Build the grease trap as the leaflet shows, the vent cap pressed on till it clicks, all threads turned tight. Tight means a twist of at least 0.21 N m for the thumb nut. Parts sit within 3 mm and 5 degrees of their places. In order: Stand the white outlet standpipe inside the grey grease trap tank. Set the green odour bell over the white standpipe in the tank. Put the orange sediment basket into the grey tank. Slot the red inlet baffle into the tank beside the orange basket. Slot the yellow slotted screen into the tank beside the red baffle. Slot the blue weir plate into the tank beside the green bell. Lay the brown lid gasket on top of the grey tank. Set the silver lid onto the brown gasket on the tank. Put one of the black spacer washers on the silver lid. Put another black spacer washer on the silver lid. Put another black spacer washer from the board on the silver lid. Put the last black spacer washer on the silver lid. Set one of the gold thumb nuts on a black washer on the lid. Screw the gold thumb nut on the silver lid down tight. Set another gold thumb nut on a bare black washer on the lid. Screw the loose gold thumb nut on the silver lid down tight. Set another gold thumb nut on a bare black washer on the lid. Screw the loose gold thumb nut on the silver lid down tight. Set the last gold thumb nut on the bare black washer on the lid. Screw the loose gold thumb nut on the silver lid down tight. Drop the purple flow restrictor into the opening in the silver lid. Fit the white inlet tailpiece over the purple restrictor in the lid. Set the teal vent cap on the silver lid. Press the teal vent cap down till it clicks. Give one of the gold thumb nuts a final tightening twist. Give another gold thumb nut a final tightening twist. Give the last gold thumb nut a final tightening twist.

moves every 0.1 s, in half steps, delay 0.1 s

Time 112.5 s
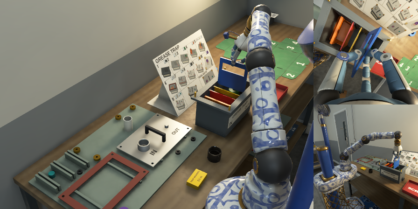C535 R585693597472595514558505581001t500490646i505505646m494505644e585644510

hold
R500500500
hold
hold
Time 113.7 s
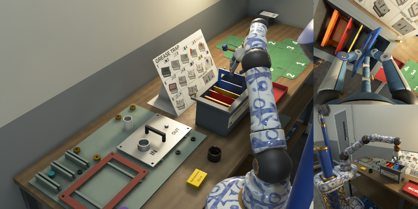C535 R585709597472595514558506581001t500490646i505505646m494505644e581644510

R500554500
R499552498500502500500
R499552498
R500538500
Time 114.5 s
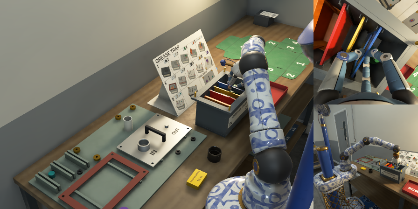C535 R585726597472595514559505581001t500490646i505505646m494505644e580648512

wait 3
R500502500
R500508500
R502510499
R502510499
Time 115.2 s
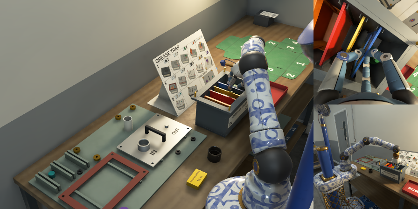C535 R585727597472595514559505581001t500490646i505505646m494505644e580648512

R500500500
R500498500
hold
hold
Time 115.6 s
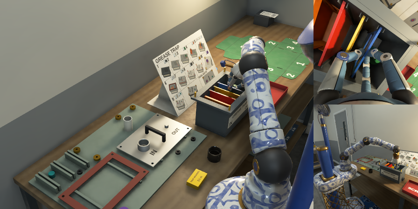C535 R585727597472595514559505581001t500490646i505505646m494505644e580648512

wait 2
Rt500513493i486490490m512492492
Rt500505497i494496496m505497497
R500500500t500499500i501500500m499500500
Rt500499500i501500500m499500500
Rt500499500i501501500m499501500
Rt500498500i502501500m498501500
Rt500495500i506503500m495502500
Ri508503500m495502501
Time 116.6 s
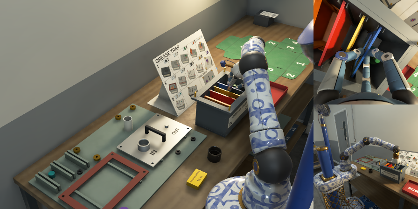C535 R585727597472595514559505581006t500487647i507507646m492507645e580648512

Ri506502500m496501501
Rm497501502
hold
Rm498500501
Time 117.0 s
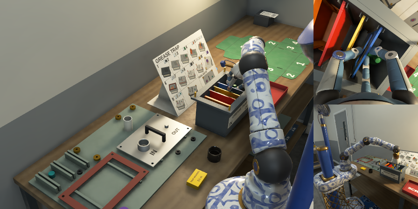C535 R585727597472595514559505581018t500482647i514509646m486509647e580648512

Ri501499500m499500500
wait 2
R500476500
R500452500
R500438497
R502438499
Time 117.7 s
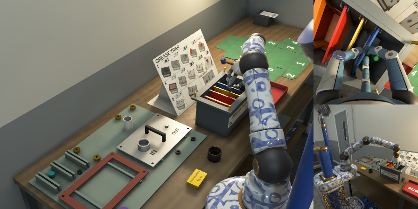C535 R585722597472595514559505581019t500482647i515508646m485509646e580646511

R500450500
R500466500
R500482500
hold
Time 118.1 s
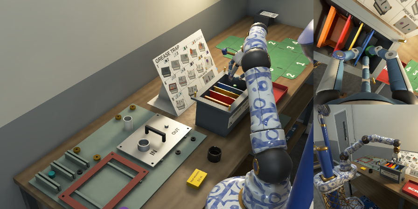C535 R586711597472595514559505580019t500482647i515508646m485509646e581644509

hold
hold
Ri501501501m499500501
Rt500486504i512507504m487507504
Rt500456504i539523504m460523504
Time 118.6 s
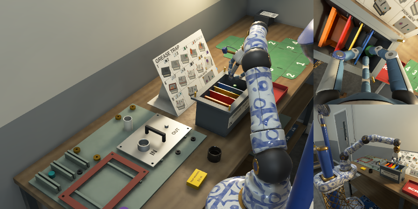C535 R586710597472595514559505581020t500482647i516509647m484509647e581644509

Rt500429492i557533496m443533496
Rt500431479i564537480m436537479
Rt500455479i546527477m454527477
Rt500478485m475515482
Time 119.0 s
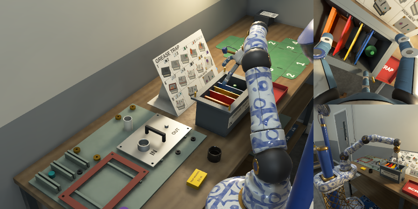C535 R586710597472595514559505581142t500405638i579546641m420546641e581644510

hold
Rt500492493
hold
hold
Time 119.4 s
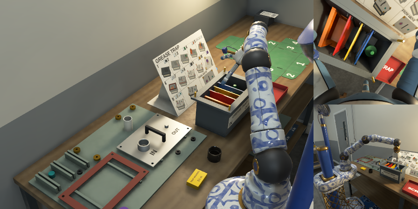C535 R586710597472595514559505581142t500392628i595555629m405555629e581644510

R483498485499494498500t500503502i498498502m503498502
R462496470500488497500t500508507i492495506m508495506
R439492455504484495500t500511509i489493508m511493508
R426490442503478493500t500512509i490494507m511494508
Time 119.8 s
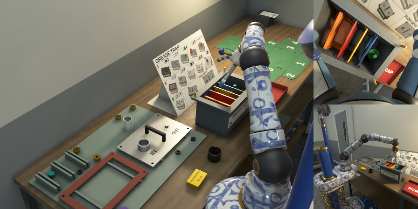C535 R580710593473595513554504584142t500396632i590552633m411552633e579641507

R418490435503476493500t500513509i491495507m509495507
R416490432504476492500t500511508i490495508m510494508
R415490430503474491500t500510506i489494507m510494507
R415490430501474492500t500509505i488493506m511494506
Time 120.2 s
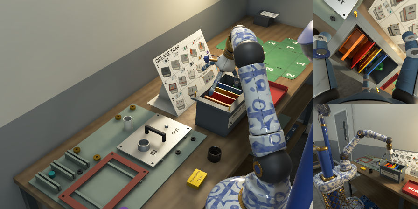C535 R562708578476596512539498592142t500411643i578545642m423545642e569629494

R414490433501474492500t500508503i489494504m510494503
R413490431501474492500t500507501i493496502m503498501
R413492431503474493500i498499501m502499500
R413492431503474493500t500499500i490494503m509495503
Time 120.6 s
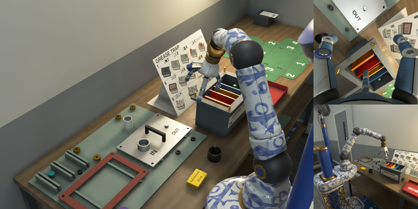C535 R544706563480597510520494598139t500422647i567539647m432539647e564622481

R413494431500474493500t500499500i499499500m502499500
R413496431500474493500t500505502i495497502m505497502
R413498431501474494500t500515503i486492502m514492502
R414498433501474494500t500501500i500500499m500500499e477496467
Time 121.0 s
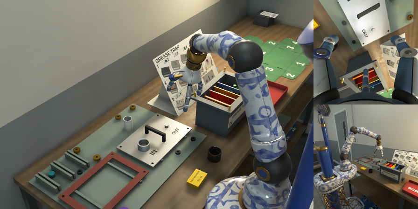C535 R525705549483598508500492600129t500425648i562536649m438536648e561618471

R416500432500474493500t500496498i507504497m494504497
R413500431500474493500
R413498431501474494500
R413502431501472494500
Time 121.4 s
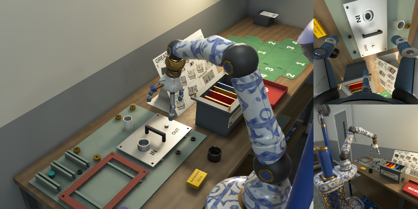C535 R506705534487599506480491597133t500424647i564537647m436537647e556617465

R414510433501472494500m499500500
R414518433499474496500
R420530434499476496500
R422542437499476496500
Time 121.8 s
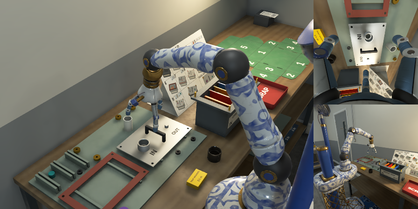C535 R488708519490599505460492591135t500424646i565538646m434538646e549619461

R423550439498476497500
R423552439498476497500
R424552440499478496500
R426552442499478496500
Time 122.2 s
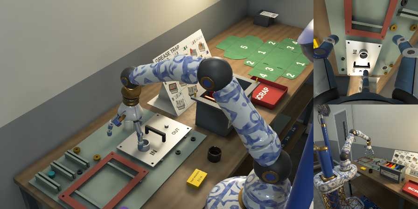C535 R471719505494600502444495583135t500424646i565538646m434538646e539625460

R424552440498476497500
R426554439499476498500
R426552439499478498500
R427552441499478498500
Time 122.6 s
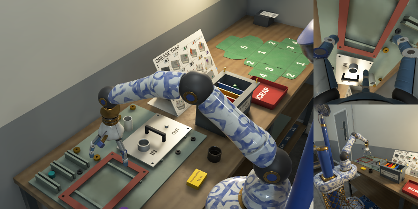C535 R455731492497600501431497572135t500424646i565538646m434538646e526635459

R428554443498476497500
R435554448500478497500
R457556466500488500500
R484550487500496500500
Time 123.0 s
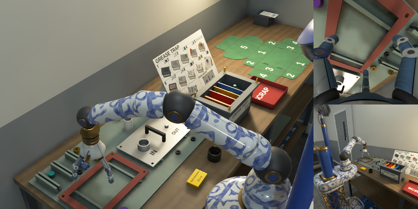C535 R441742481500600500420500560135t500424646i565538646m434538646e514650457

R497530500
hold
hold
hold
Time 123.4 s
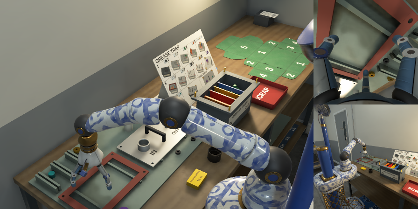C535 R440748480500600500420500559135t500424646i565538646m434538646e511655456

hold
hold
R515508507
R527520515
R530526515
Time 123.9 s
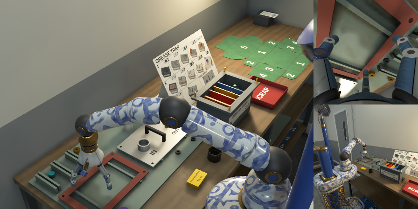C535 R441749481500600500420500559135t500424646i565538646m434538646e512654457

R524526513
R513526505
R506524501
R501514502
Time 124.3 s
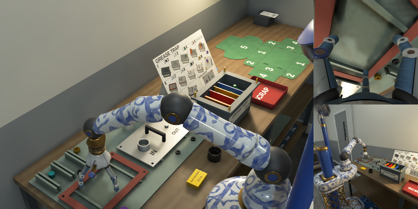C535 R446754483500600500420500559135t500424646i565538646m434538646e513653458

hold
R500500500
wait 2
R500502500
R500506500
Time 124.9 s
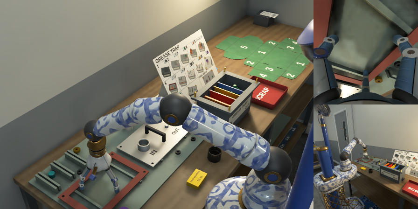C535 R446756483500600500420500559135t500424646i565538646m434538646e512654458

R500508500
R500508500
R500500500
hold
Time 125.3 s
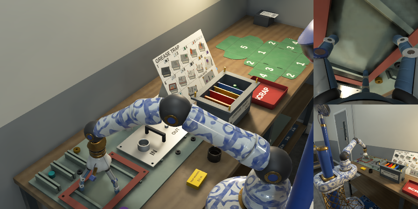C535 R446757483500600500420500559136t500424646i565538646m434538646e512654458

hold
hold
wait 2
R505498497500500503500t500497500i503502500m497502500
R510498493t500493500i508504499m491505499
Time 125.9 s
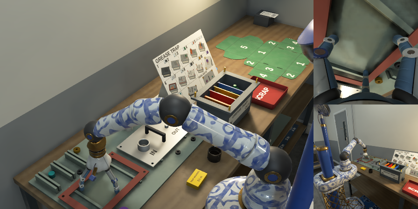C535 R446757483500600500420500559136t500424646i566538646m434538646e512654458

R510498493500500500500t500486495i510506496m488507496
R507498495t500486494i507504497m493504497
R505498497t500488494
Rt500490495i504504498m498503498
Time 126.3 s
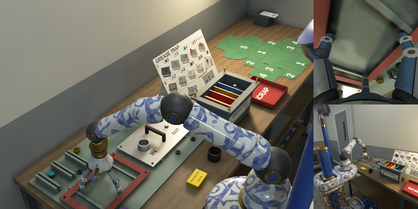C535 R447757482499600500420499559142t500416645i574541645m425542645e513652458

Rt500492495i504506497m497505497
Ri505508497
Rt500493496i505508496m496507496
Rt500493497i505509496m496507496
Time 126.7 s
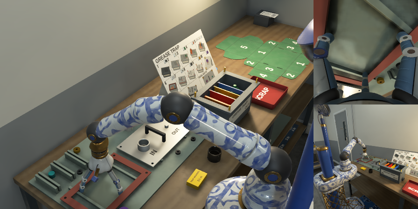C535 R448757482499600500420500559142t500416644i575540645m425541644e513651458

Rt500493497i505509495m496507496
Rt500493497m496508496
Rt500493497i505508495
Ri504508496
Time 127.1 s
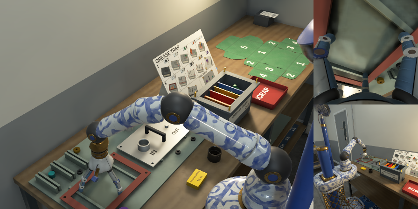C535 R448757482499600500420500559142t500418645i576543643m424543643e513652458

Rt500493498i504508496m496507497
hold
R500496500i505508496
R501476502
R503454505m496506497
R524438520t500491496
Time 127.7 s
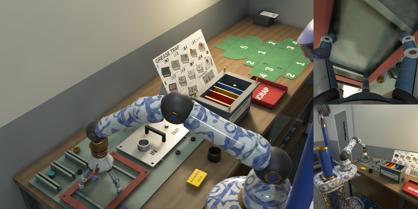C535 R448755482500600500420500559142t500420646i577545643m424545643e514651458

R546432538m496505497
R561430553t500490496
R564430558t500489495
R567432558i503505497m497504497
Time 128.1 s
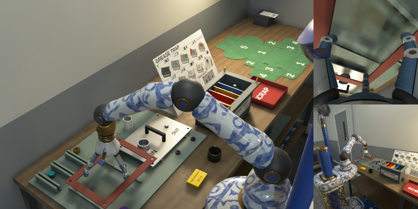C535 R456741489499600500420499559142t500421646i578546642m423545643e522640460

R568434560
R568434560t500489495
R568434560t500489496i503505497
R568432560i502505497
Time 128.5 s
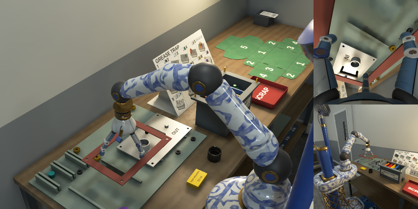C535 R470727502499600500420499559142t500420645i577545643m423544642e534629463

R570432559t500489496
R568436560
R569444561m498506498
R576456567
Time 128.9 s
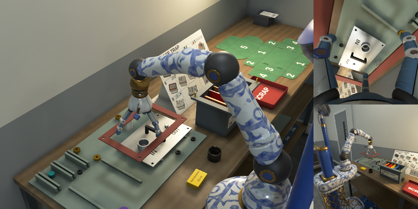C535 R485712514499600500419499559142t500419645i577544642m422544642e545623465

R580470569t500489496
R584484571500502497500i502505498
R584494571t500488495
R585500573m499506497
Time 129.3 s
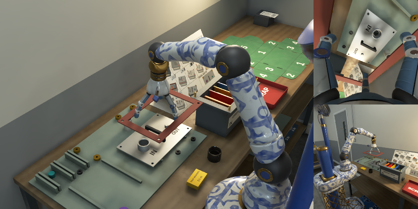C535 R502706529499600500420500560142t500419646i577544642m422544643e552620469

R583500574m499507497
R583498574t500488494
R585498573t500487494i501506498
R584500571
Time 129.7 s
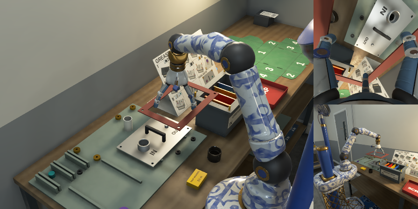C535 R521705545500600499420500560142t500419645i578544642m423544643e557621476

R585500573i500506499
R585500573
R585498573502502499500t500486494
R585498573m499508498
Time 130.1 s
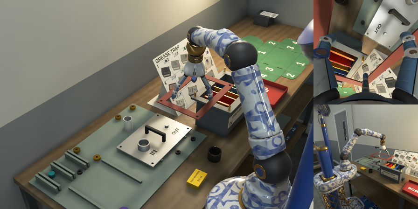C535 R539706561500600499420500560142t500419645i578544643m423544643e561625485

R584498571
R585500573t500486493i500507498
R585500573i499507498
R584500571t500485493
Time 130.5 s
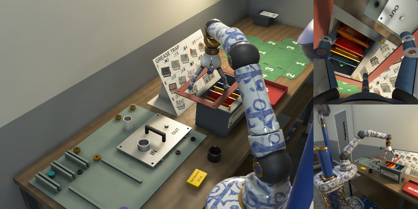C535 R557706577500600499420500560142t500419645i578544643m423543643e567632497

R578502567m499509497
R555518547
R527532525
R507524507i499508498
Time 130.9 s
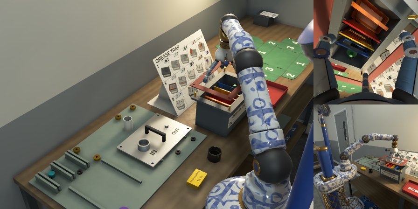C535 R573707590500600499420500560142t500419645i577544643m423543643e574644509

hold
R500498500
Rm500510496
hold
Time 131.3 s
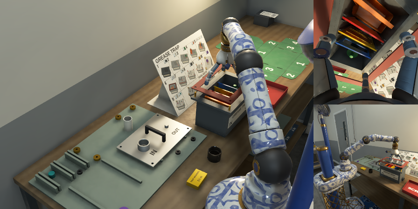C535 R574711591500600500420500560142t500419645i577544643m423543643e575646510

R499500498
R500508497t500484493i499509498
R503516498498500501500
R503518498i499509499m499511498
R503514498
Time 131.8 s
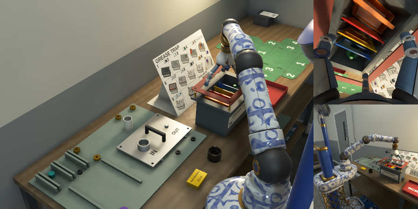C535 R575713591500600499420500561142t500419645i577544643m423544642e575646510

hold
R502502499t500483492
Ri499509497m500510496
R500498500t500482492
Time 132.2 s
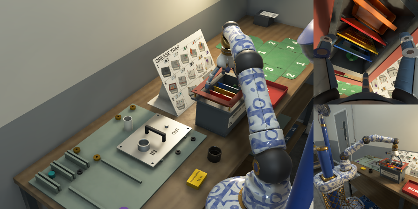C535 R575715591499600499420500560142t500419646i576544644m423544644e575646510

Rt500482491
Rm499510496
R500500500497500500500i500509497
R500504500497502500500
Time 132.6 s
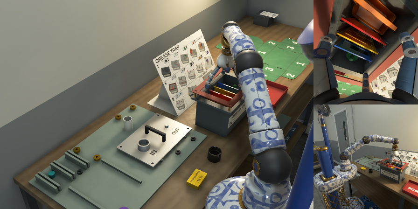C535 R575715591499600499420500561142t500419646i576544643m424544643e575646510

R502508499497502500500i501510496
R500510497t500481490
R500510500
R500510500
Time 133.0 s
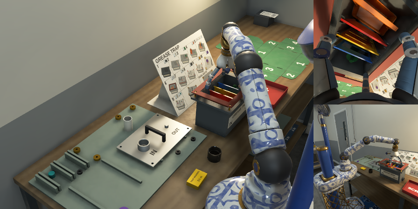C535 R575716590500600497421501561142t500419645i576544643m424544643e575647511

R502510499m498511496
R500510497t500481491
R499508498
R500508500i502511497
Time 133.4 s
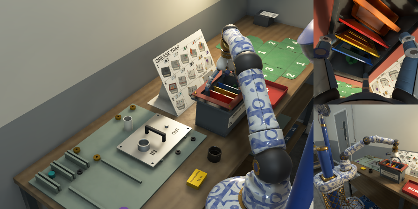C535 R575719590500600497421501561142t500419645i576544643m424544643e575647511

R500510500
R500510500t500482491
R500510500i502511496
R500498500
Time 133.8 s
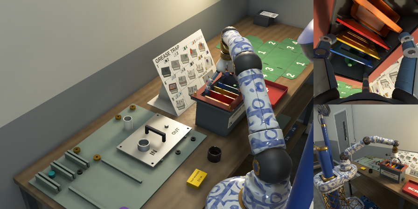C535 R575721590500600497421502561142t500419645i576544644m424544643e575648511

hold
Ri503511495
Rt500481492
Rt500482492m497510496
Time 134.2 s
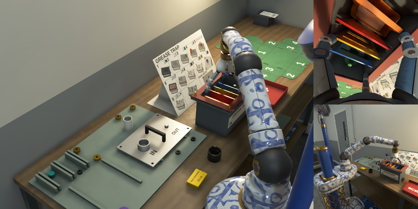C535 R575721591500600497421502561142t500419645i576544643m424545643e575648511

R502498499
Rt500493499i498504500m500504500
Rt500502501i493497503m506497503
Rt500507500i490494503m511493503
Rt500507500i491493503m512492503
Ri494495501m506496501
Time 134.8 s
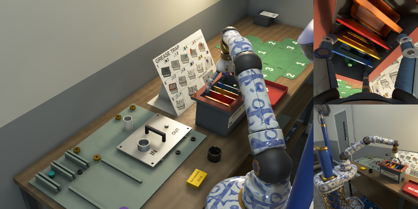C535 R575721590500600497421502561142t500422647i570542646m429542645e575648511

Rt500501500i496497500m503498500
hold
Rt500502501i493496502m508495502
Rt500513503i480489503m521488503
